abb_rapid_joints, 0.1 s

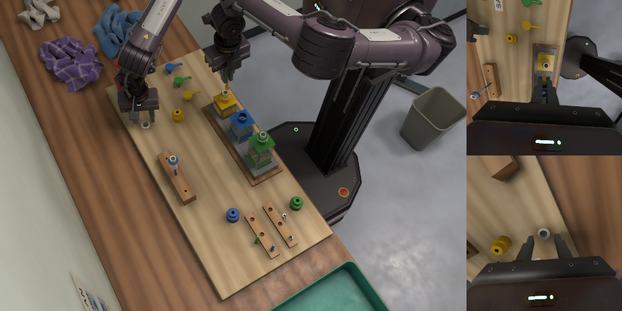R joints 89 15 -124 52 -61 19 65, 614 -183 69, 1 0 -100, 93 -38 0, 42. L joints 113 -2 -106 98 -71 21 100, 382 -81 242, -1 1 -100, -100 -1 1, 6. Torso joints 793. Base. Camera 770 558 1168, -26 -40 -88, -86 50 3
T_ROB_R: MoveAbsJ [88.5,14.8,-123.8,51.9,-60.6,18.8,64.9], vmax, fine, tool0;
T_ROB_R: g_MoveTo 41.8;
T_ROB_L: MoveAbsJ [113.1,-1.6,-105.9,98.3,-70.6,20.6,100.5], vmax, fine, tool0;
T_ROB_L: g_MoveTo 6.5;
Set_torso [793.4];
Set_base [0.0,0.0,0.0];

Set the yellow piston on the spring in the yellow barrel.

T_ROB_R: MoveAbsJ [88.5,14.7,-123.8,51.8,-60.6,18.8,64.9], vmax, fine, tool0;
T_ROB_L: MoveAbsJ [111.0,-4.7,-106.5,96.0,-69.8,19.0,101.4], vmax, fine, tool0;
T_ROB_L: g_MoveTo 0.0;
Set_base [-0.1,0.1,0.0];
